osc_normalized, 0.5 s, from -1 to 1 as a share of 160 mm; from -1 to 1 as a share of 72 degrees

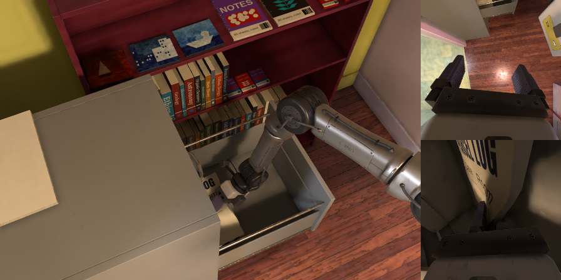R 271 -681 662, 71 -16 -69, -67 15 -73, 13. L 465 20 1433, -15 -56 -81, -81 54 -22, 94. Camera 641 -301 2020, -33 -37 -87, -74 67 0

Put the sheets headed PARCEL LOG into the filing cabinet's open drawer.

[-0.006, -0.002, -0.031, 0.007, 0.001, 0.000, -0.07, 0.000, 0.000, 0.000, 0.000, 0.000, 0.000, -1.00]
